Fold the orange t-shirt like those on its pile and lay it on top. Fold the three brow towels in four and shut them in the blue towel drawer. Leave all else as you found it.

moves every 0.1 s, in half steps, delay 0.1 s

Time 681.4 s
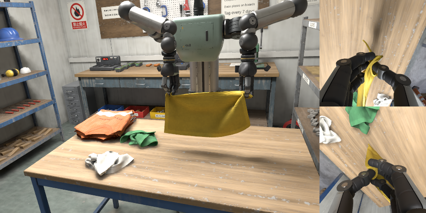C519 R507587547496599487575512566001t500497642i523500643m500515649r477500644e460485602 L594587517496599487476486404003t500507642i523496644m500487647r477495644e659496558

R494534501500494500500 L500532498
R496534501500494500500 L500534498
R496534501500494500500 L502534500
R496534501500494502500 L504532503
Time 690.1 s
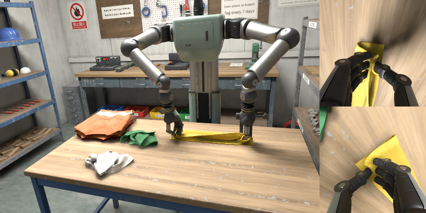C519 R511652567516598513574479564006t500488645i523510646m500512647r477510647e458532595 L602648538504599517476517405007t500512645i523489647m500488647r477489647e651532551

Rt500494500i500502500m500499498 Lt500505501m500500499r500497500
Rt500496500r500505501 Lt500504500
Rt500500499i500502500m500502499r500502500 Lt500500499i500500499m500499500
Rt500500499i500503500m500504501r500501500 Lt500501499i500497500m500496500r500498500
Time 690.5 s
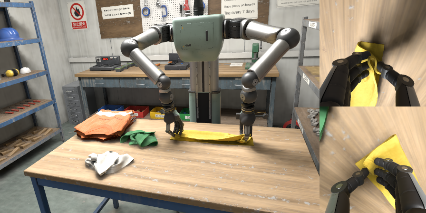C519 R511652567516598513574479564010t500483645i523512646m500511645r477515647e458532595 L602648538504599517476517405011t500517646i523486647m500488646r477486647e651532551

R499498504 L500498502
Lr500498500
Rt500499500i500502500m500503501r500501500 Li500499500
Rt500498500i500503500m500503500r500502500 Lt500503500i500497500m500496501r500496500
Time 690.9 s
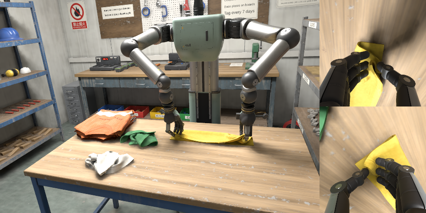C519 R511652567516598513574479564013t500483645i523515646m500514646r477515647e457532595 L602648537504599517476517405015t500518645i523484647m500485646r477485647e651532551

Ri500502500m500503500 Lm500497500r500497500
Rm500502500
Rt500498500i500501500m500502500r500502500 Lt500501500i500499500
Rt500497500i500503500m500503500r500503500 Lt500503500i500497500m500497500r500497500
R499500504 L500498502m500497500
Ri500502500
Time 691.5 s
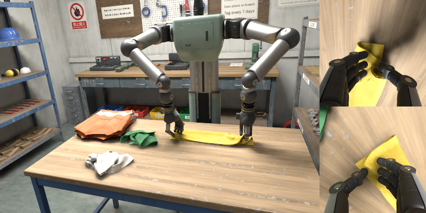C519 R511652567516598513574479564020t500480645i523518646m500518646r477518647e457532595 L602648537504599517476517405022t500521645i523481647m500481646r477481647e651532551

Ri500501500 Lt500501500m500499500r500499500
Rt500497500i500502500m500503500r500503500 Lt500503500i500497500m500496500r500497500
R499498504m500502500 Lt500503500i500497500
Ri500502500r500502500 Lm500497500
Rt500499500
